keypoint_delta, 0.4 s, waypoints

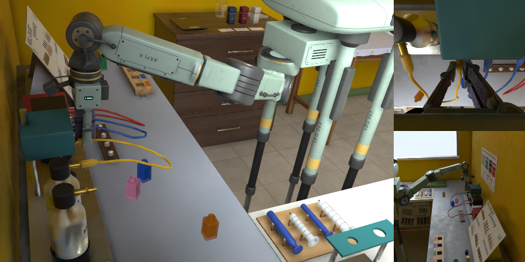R -216 494 736, -6 100 -3, -37 0 93, 14. Base. Camera 674, 5 53 85, 100 -9 0

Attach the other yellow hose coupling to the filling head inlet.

R494500497489500511500500485
